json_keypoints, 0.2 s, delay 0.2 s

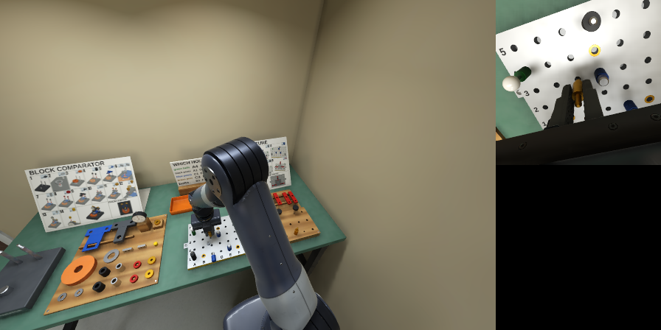R 440 193 36, 0 0 -100, 1 -100 0, 15. Base. Camera 25 132 706, 76 -20 -61, -25 -97 0
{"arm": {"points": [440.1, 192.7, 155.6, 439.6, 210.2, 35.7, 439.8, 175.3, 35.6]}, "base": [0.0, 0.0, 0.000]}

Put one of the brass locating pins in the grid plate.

{"arm": {"points": [439.5, 193.7, 151.0, 439.1, 203.8, 31.0, 439.2, 183.8, 31.0]}, "base": [0.2, 0.0, 0.000]}
